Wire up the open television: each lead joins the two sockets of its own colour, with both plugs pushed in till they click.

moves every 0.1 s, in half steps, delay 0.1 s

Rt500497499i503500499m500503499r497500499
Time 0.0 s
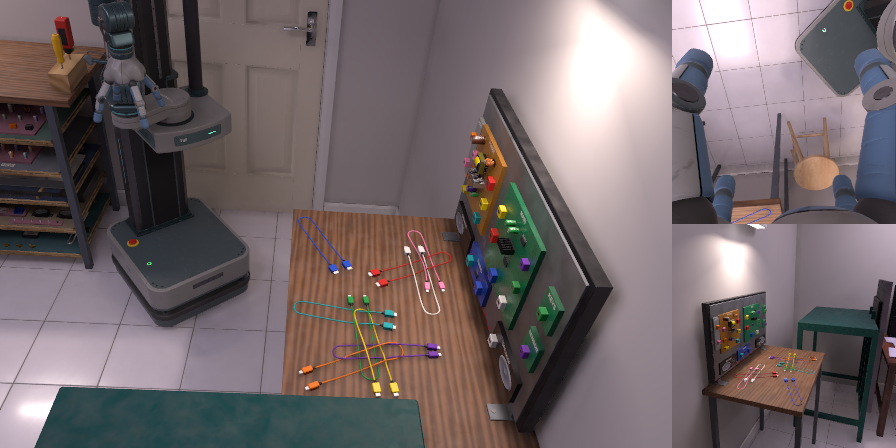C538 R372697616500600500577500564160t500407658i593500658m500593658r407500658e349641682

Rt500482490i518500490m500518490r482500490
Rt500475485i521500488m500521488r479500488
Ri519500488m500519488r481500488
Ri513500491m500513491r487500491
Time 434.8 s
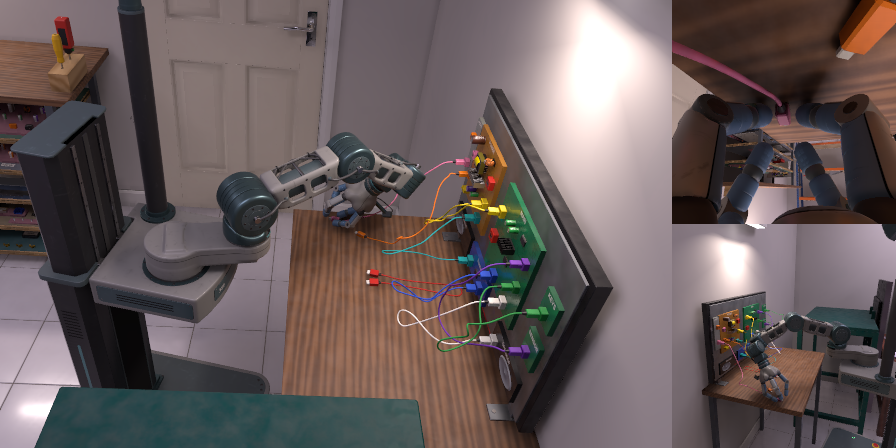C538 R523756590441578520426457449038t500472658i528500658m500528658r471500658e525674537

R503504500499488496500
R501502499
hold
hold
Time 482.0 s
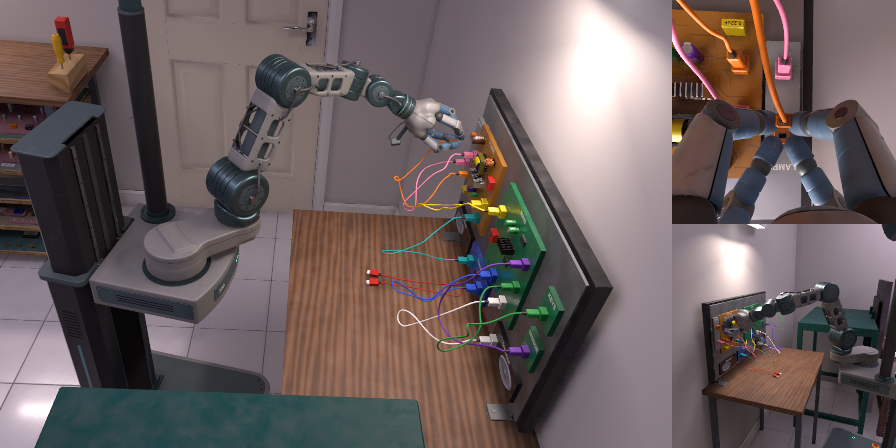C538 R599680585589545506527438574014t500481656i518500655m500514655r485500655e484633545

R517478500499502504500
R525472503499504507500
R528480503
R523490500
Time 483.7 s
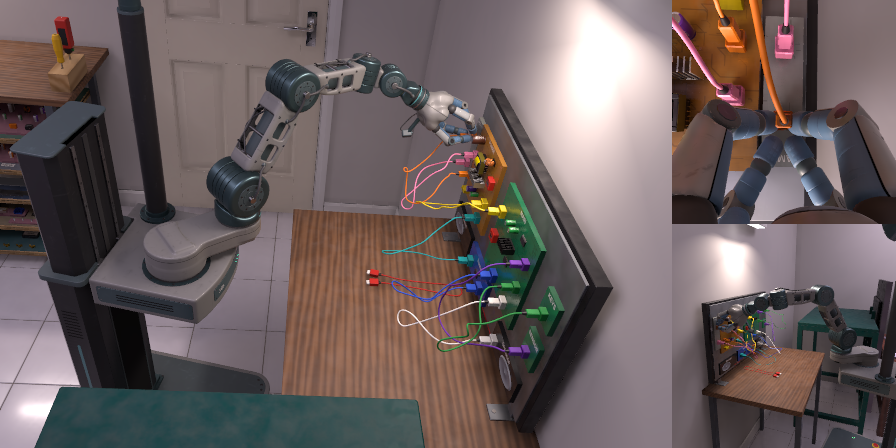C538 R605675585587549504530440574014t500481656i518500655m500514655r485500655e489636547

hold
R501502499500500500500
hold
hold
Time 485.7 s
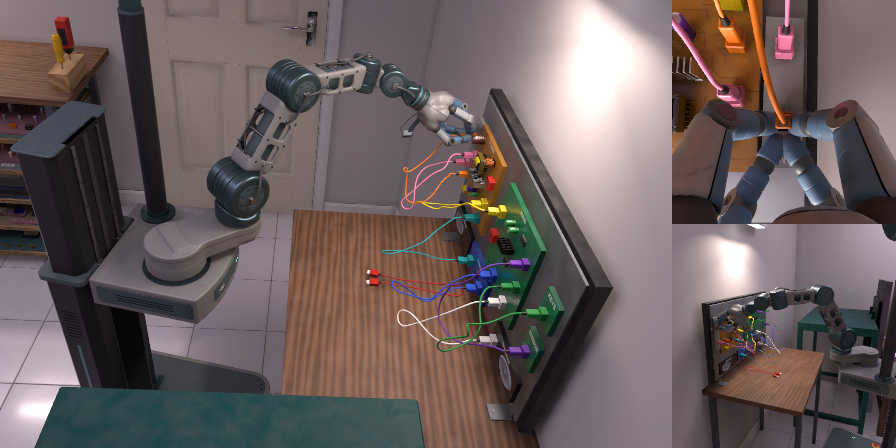C538 R606676585587549504530440574007t500481655i517500655m500508652r491500652e489636547

Rm500508506r493500506
hold
Rt500527484
Rr498500501
hold
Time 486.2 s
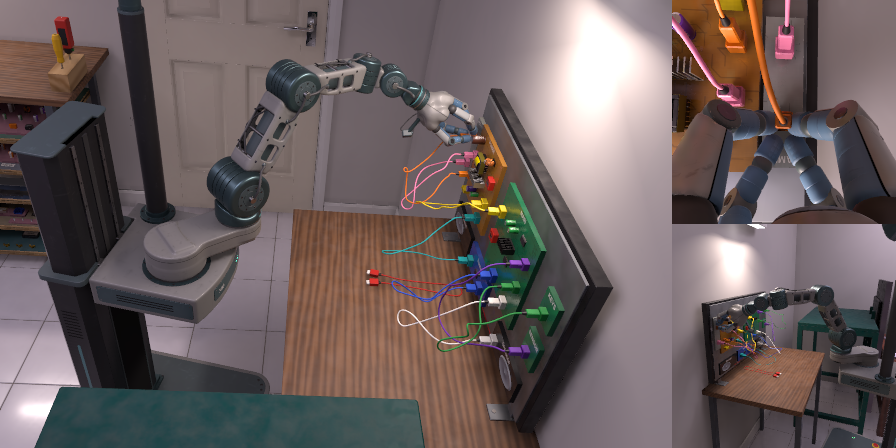C538 R606676585587549504530440574015t500481656i517500655m500515658r485500658e489636547

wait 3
R506500497
R508500497
R514500497
R517500497
R520500497
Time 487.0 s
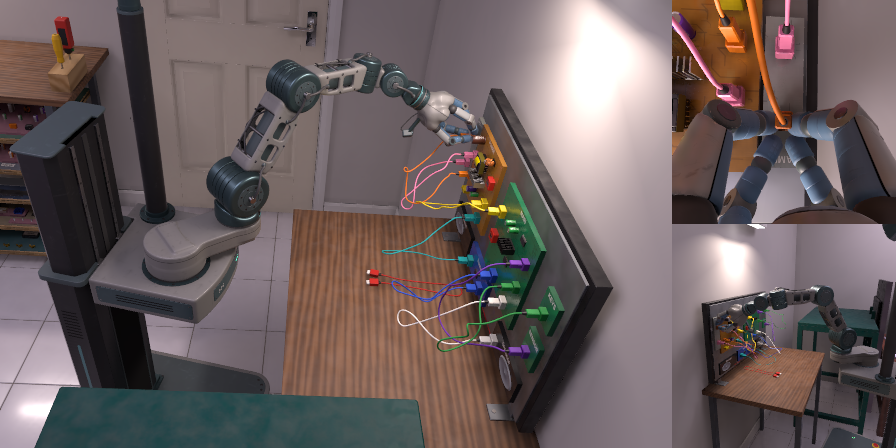C538 R606675585587549504531440574015t500481656i517500655m500515658r484500658e490637547

R520500497
R523502497
R524502499
R525502497r499500500
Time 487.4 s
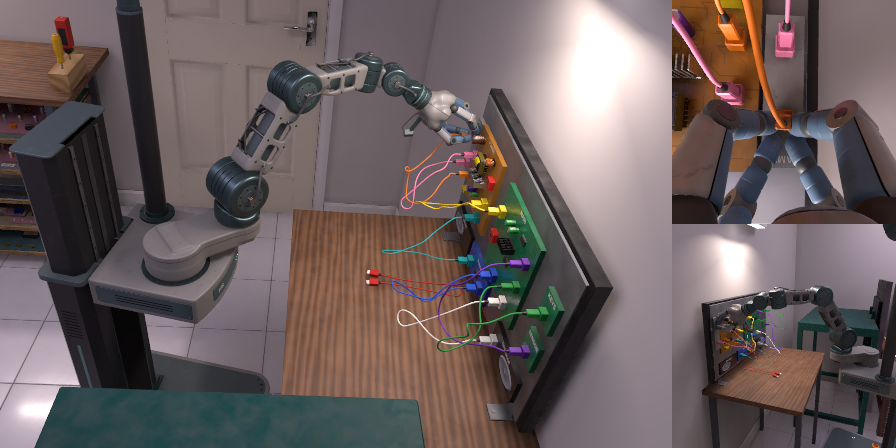C538 R607675585587550504531441574015t500481656i517500655m500515658r485500657e491637547

R527502499m500501500r497500500
Rm500503500r495500501
Rm500506502r493500503
Rm500508503r490500504
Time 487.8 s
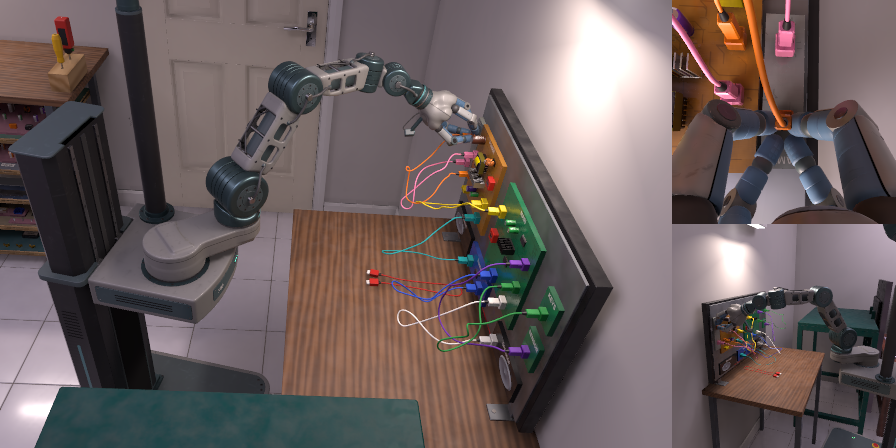C538 R607675585587550504531441574013t500481656i517500655m500513656r487500656e491638548

Rm500510504r488500506
hold
R517500497t500514493i478500487m500501501r499500501
R504500499t500500499i499500500m500499500r500500499
R497500497t500498500i502500500m500502500r497500500
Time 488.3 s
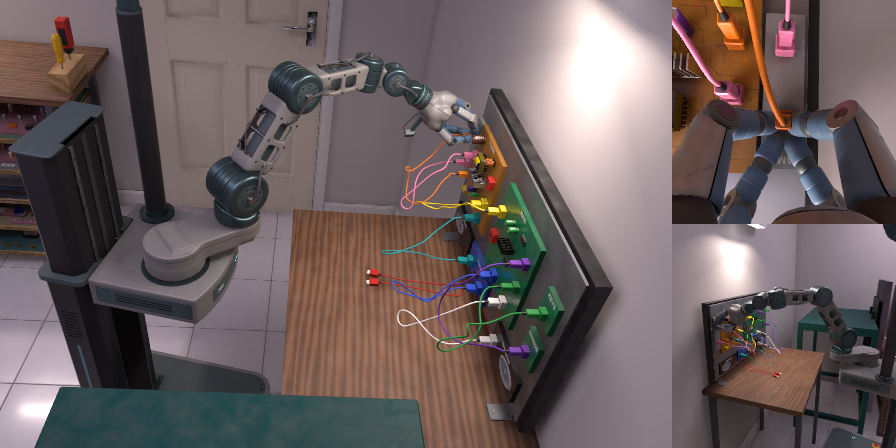C538 R607675585587550503531441574014t500481656i517500655m500514656r487500656e491638548

Rt500496500i504500500m500505500r495500500
R483498497t500494500i506500500m500511500r489500501
R458492497t500493501i508500501m500511501r489500501
R432482500t500496501i508500501m500509501r491500501
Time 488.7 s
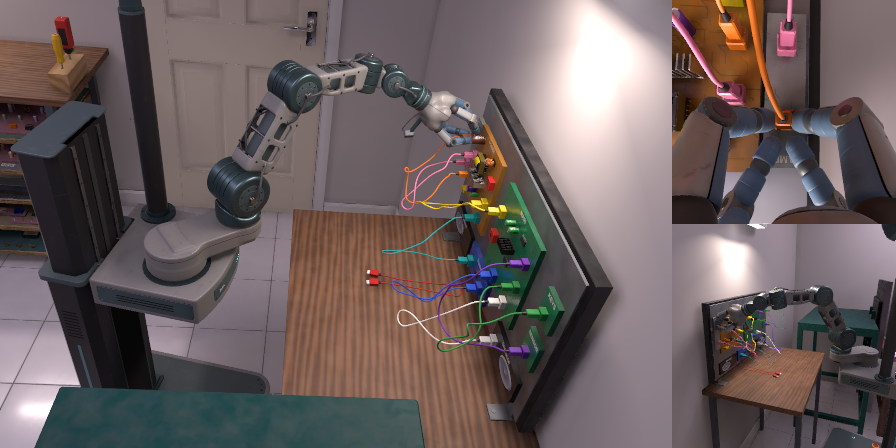C538 R606675584587549504531440574023t500476656i523500656m500518656r482500656e490636547

R418476497t500499501i504500501r495500501
R411474493i500500501
R408472490
R405472490m500501500
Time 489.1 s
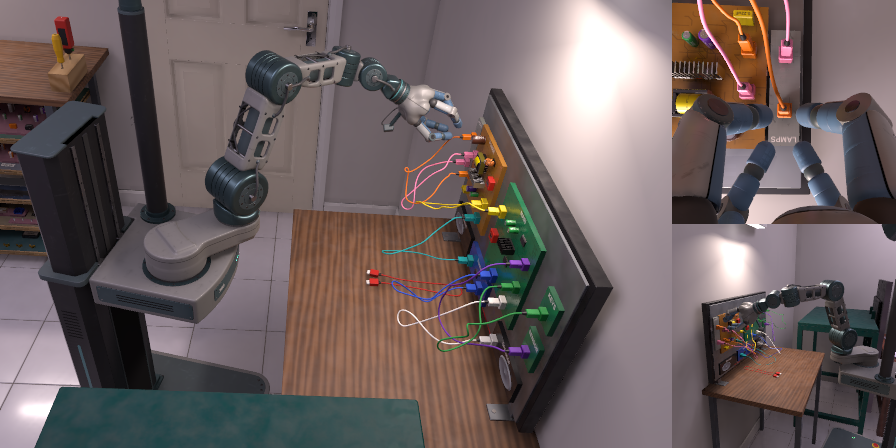C538 R590671584587548504530440574035t500472657i529500657m500526657r474500657e477630542

R407472489
R417476487
R431480490r499500500
R455488494
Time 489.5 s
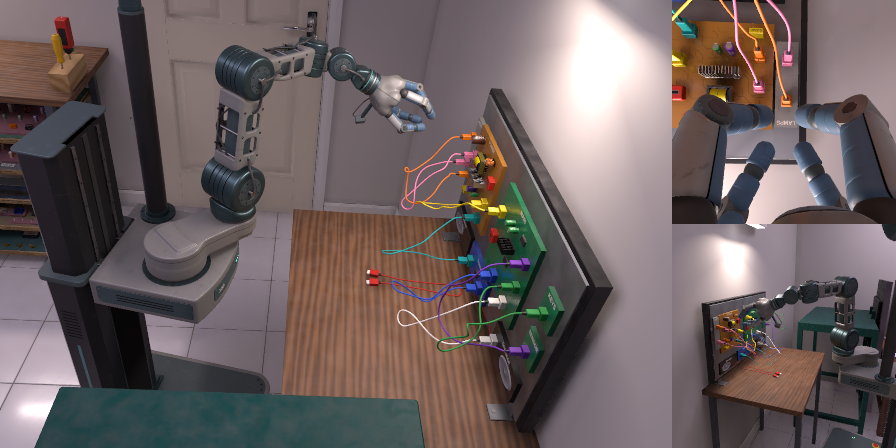C538 R571665581587548504530440574036t500473657i528500657m500527657r473500657e463626535

hold
R497498500
hold
hold
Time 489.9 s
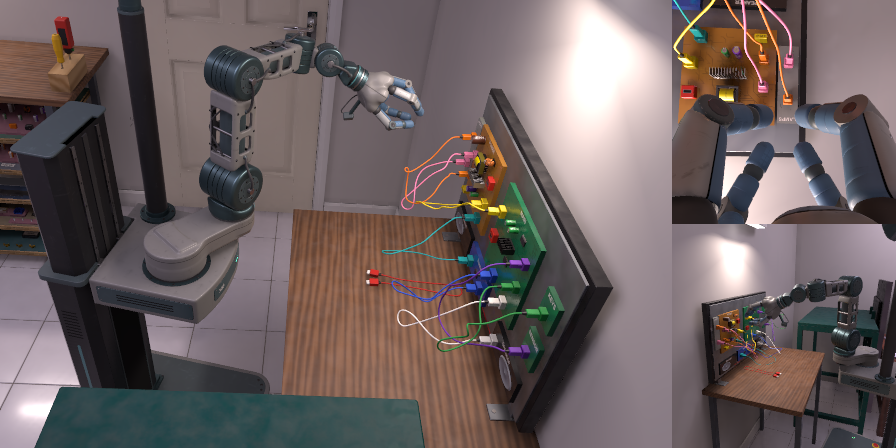C538 R565664581587549504530440574036t500473657i527500657m500527657r473500657e459625533

hold
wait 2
R501504499
R506510497
R510518496501502501500e513500496
